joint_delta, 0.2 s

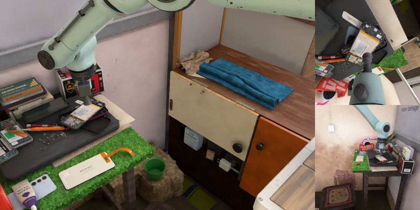R joints -27 82 -7 51 9 47 47, 933 167 78, 0 0 -100, -46 -89 0, 40. Camera 287 479 616, 58 -53 -62, -67 -74 1

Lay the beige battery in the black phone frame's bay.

R488423489607517474485500
